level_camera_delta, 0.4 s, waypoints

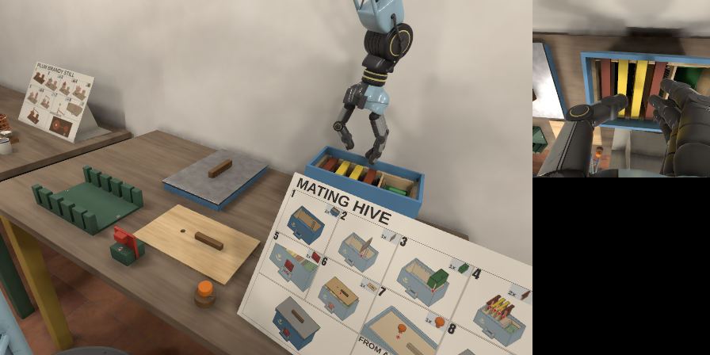R 278 288 762, -5 100 4, 88 7 -48, 36, tips 0 -1 169, 30 73 179, 0 58 178, -30 73 179. Base. Camera 514, 6 49 87, 99 -11 0

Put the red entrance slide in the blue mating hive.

R490497498500500500499t500500500i500527491m500500500r500527491 B500500500
